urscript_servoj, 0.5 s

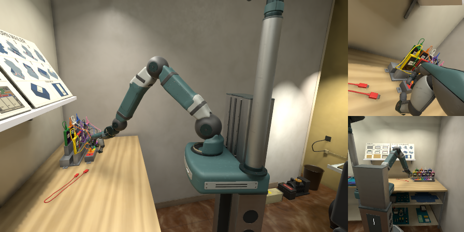R joints 23 38 110 -18 12, 635 -225 101, 27 2 -96, 82 -53 21, 15, tips 17 26 107, 17 68 108, 6 43 74. Torso joints 650. Base. Camera 251 696 501, -6 -98 -20, -100 6 3
servoj([0.4085, 0.6654, 1.9239, -0.3228, 0.2073])
rq_move(215)
set_thumb([0.017, 0.026, 0.107])
set_index([0.017, 0.068, 0.108])
set_middle([0.006, 0.043, 0.074])
set_torso([0.650])
set_base([0.000, 0.000, 0.0000])

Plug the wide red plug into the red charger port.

servoj([0.3060, 0.7864, 1.7424, -0.0595, -0.1425])
rq_move(216)
set_base([0.000, 0.000, -0.0001])
